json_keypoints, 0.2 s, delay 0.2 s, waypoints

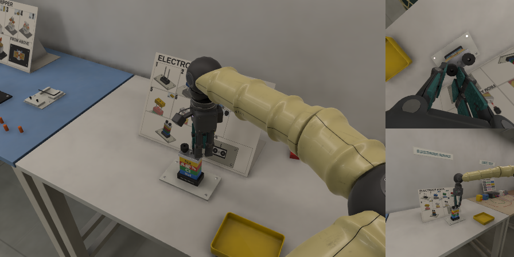R 749 -32 144, 0 0 -100, 72 70 0, 22. Base. Camera 200 -351 744, 65 41 -64, 54 -84 1
{"arm": {"points": [749.7, -31.4, 264.4, 734.1, -46.2, 144.5, 764.3, -16.9, 144.4]}, "base": [0.0, 0.0, 0.000]}

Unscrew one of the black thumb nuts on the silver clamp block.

{"arm": {"points": [754.1, -28.9, 264.2, 748.5, -37.7, 144.2, 758.8, -20.6, 144.2]}, "base": [0.6, 0.0, 0.000]}
